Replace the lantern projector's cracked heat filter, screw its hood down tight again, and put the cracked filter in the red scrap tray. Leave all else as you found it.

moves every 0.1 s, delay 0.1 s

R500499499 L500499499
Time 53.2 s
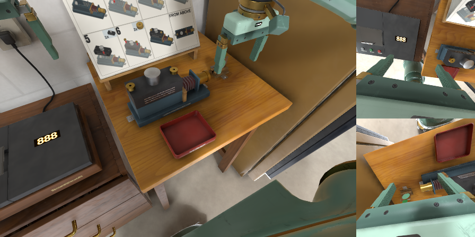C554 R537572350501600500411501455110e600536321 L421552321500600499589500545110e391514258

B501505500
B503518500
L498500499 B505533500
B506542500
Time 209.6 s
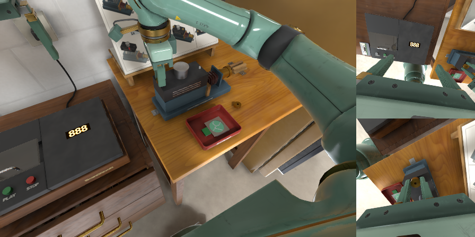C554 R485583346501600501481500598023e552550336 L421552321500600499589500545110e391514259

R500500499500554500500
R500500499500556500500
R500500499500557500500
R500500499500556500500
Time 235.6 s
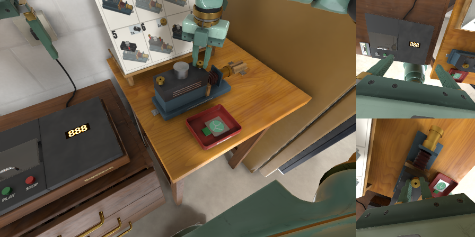C554 R515582363500600500584500446022e579522331 L421551321500600499589500545110e391514258

R499499500499556500500
R499499500499557500500
R499500500500557500500
R499500500500556500500
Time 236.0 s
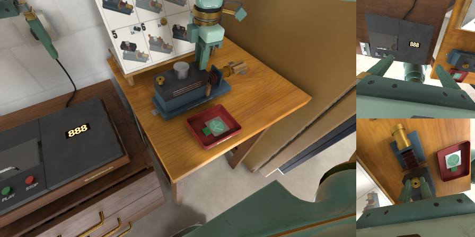C554 R515582363500600500516500401022e578518330 L421551321500600499589500545110e391514258

R499500500499556501500e496486497
R499500500500556501500
R499500500500556500500e496492499
R499500500499556500500e500500500
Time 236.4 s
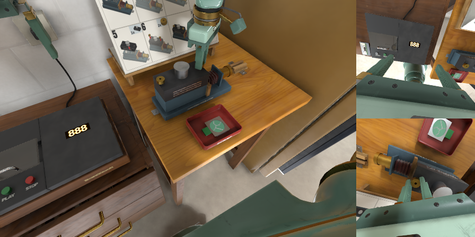C554 R515582363500600500437501422022e577513329 L421551321500600499589501545110e391514258

R499500500500557501500e500503501
R499500500500557501500e500500500
R499500500499557501500e501501500
R499500500500557501500e501501500
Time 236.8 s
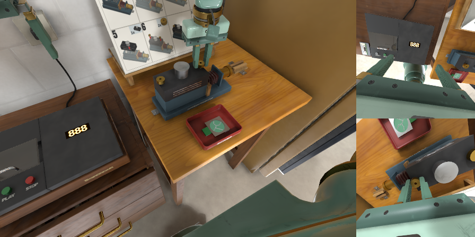C554 R515582363501600500400501495022e577513329 L421551321500600499589500545110e391514258

R499500500500556501500e501501500
R499500500500556501500e502502500
R499500500500553501500
R499500500500533501500e500500500
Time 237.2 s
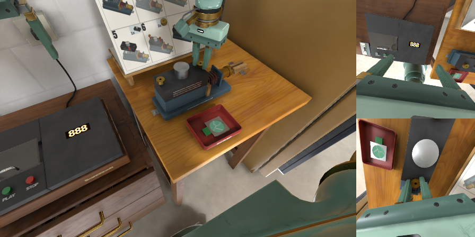C554 R515582363501600500428501569022e576512329 L421552321500600499589500545110e391514258

R499500500500512501500
hold
hold
R500499500500500500500
hold
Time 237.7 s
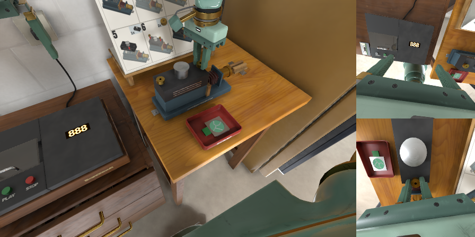C554 R515582363501600500436501577022e576512329 L421551321500600499589500545110e391514258

hold
hold
R500499499500500500500
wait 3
R500499500500496500514
R499500500500476501512
R499500500500455501500
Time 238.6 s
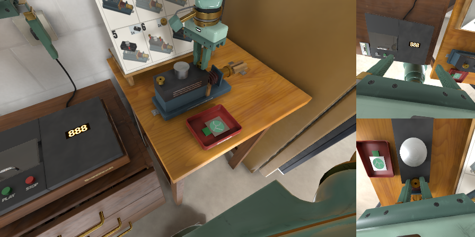C554 R515582363501600500432501573035e577514329 L421551321500600499589500545110e391514258

R501500499500445500500
R501500499501444500500
R500500499501443500500
R500500499500443500500
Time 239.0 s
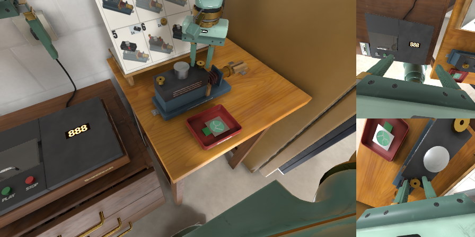C554 R515582363500600500400500501034e579520330 L421551321500600499589500545110e391514258

R500499499500444500500
R500499500500444500500
R500500500501444500500
R500500499501443500500
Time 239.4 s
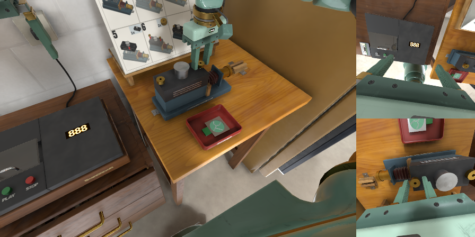C554 R515582363500600500432500427034e580525331 L421551321500600499589500545110e391514258

R501500499501443500500
R500499499500444500500e500507501
R500499499500444499500
R500499500501444500500
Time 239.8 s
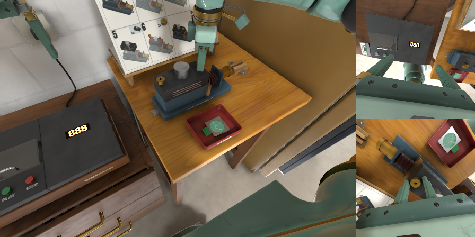C554 R515582363500600500509500400034e580529331 L421551321500600499589500545110e391514258

R500500500501444500500
R501500499501444500500
R500500499501444500500
R500500499500444500500
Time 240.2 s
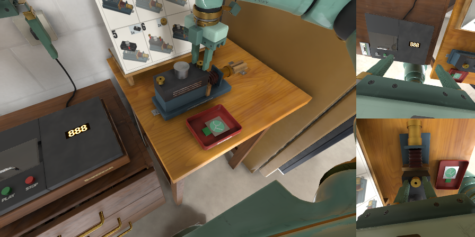C554 R515582363500600500580500440034e580534332 L421551321500600499589500545110e391514258

R500499499500444500500
R500499499501444500500
R501500499501444500500
R501500499501444500500
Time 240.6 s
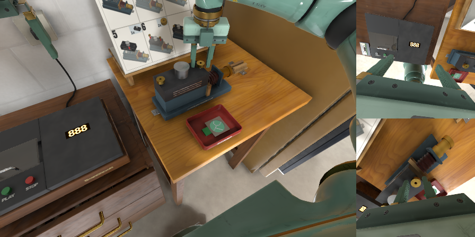C554 R515582362500600500598500519034e579539332 L421551321500600499589500545110e391514258

R500500500500443500500
R500500500500443500500
R500500499500445500500
R500499499501448500466
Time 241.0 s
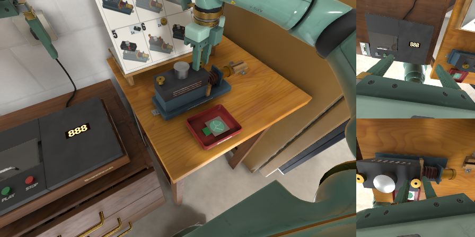C554 R515582363500600500551500586034e578545332 L421551321500600499589500545110e391514258

R500499499501468500500
R500499499500493500500
R500499499500523500500
R500499499500545500500
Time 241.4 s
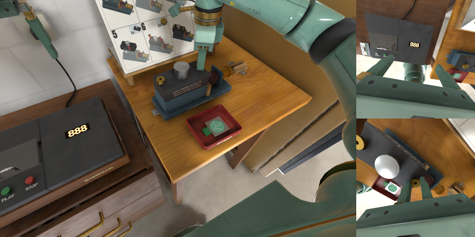C554 R515582363500600500521500598023e578545332 L421551321500600499589500545110e391513258

R500499499499554500500
R500499499499557500500
R500499499500556500500
R500499499500556500500
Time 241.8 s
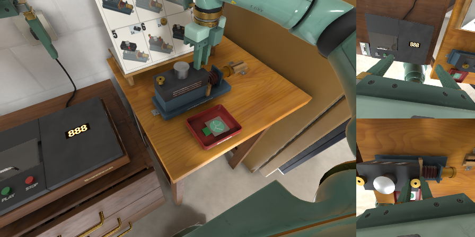C554 R515582363500600500585500553023e579540332 L421551321500600499589500545110e391514258

R500499499499556500500
R500499499499556500500
R500499499500557500500
R500499499500556500500
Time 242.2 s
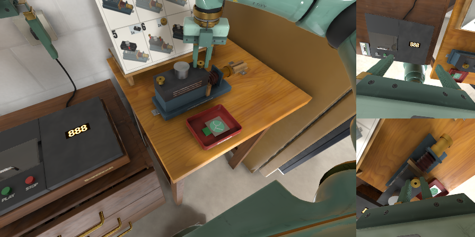C554 R515582363500600500596500473023e580535332 L421551321500600499589500545110e391514258

R500499499500556500500
R500499499500555500500
R500499499499556500500
R500499499499556500500
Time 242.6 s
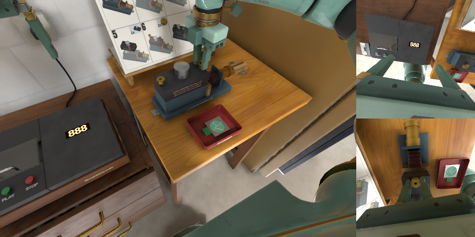C554 R515582363500600500545500411023e580530332 L421551321500600499589500545110e391514258

R500499499500556500500
R500499499500556500500
R500499499499556501500
R500500499499556501500
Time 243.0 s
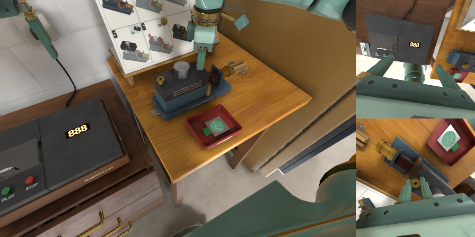C554 R515582363500600500464501407023e580526331 L421551321500600499589500545110e391513258

R500500499499557500500e499487498
R500500499499557500500
R500500499499556500500
R500500499500556500500
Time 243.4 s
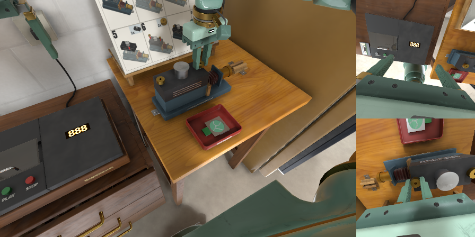C554 R515582363500600500406500465023e579521330 L421551321500600499589500545110e391514258

R500500499500556501500
R500500499500557501500
R500500499499556500500e497484496
R500500499500552500500
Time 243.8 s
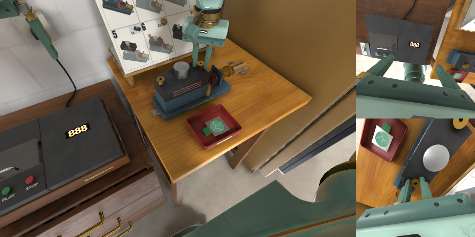C554 R515582363500600500411500545023e578515329 L421551321500600499589501545110e391514258

R500500499500533500500
R500500499500512500500
hold
hold
